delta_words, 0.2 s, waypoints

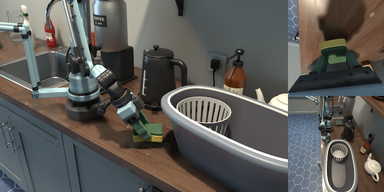R 1 518 775, 54 84 0, 1 0 100, 54. Camera 572, -1 45 89, 100 1 0

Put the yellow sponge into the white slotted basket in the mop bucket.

R left 22 up 44 near 3 ccw 1 tipright 1 close 1
